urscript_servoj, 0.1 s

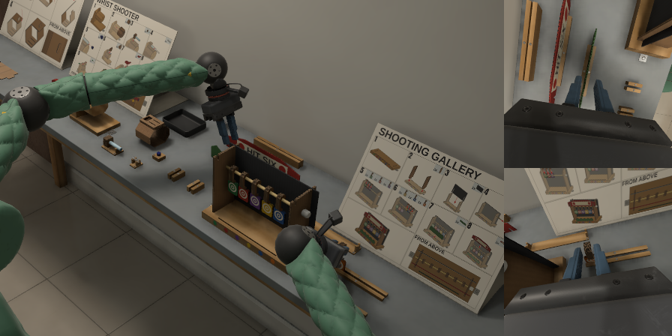R joints 84 61 -81 122 -143 72 71, 819 -289 83, 83 -5 -56, -6 -100 0, 22. L joints 98 34 -90 68 -67 84 -59, 972 187 104, -2 -37 -93, -100 5 0, 24. Torso joints 459. Base. Camera -215 -821 1124, 64 50 -58, 64 -77 4
servoj([1.4731, 1.0603, -1.4176, 2.1350, -2.4913, 1.2560, 1.2398]) # right
rq_move(204) # right
servoj([1.7058, 0.5953, -1.5771, 1.1919, -1.1726, 1.4655, -1.0262]) # left
rq_move(200) # left
set_torso([0.459])
set_base([0.000, 0.000, 0.0000])

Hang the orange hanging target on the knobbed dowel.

rq_move(254) # right
set_base([0.000, 0.000, 0.0002])
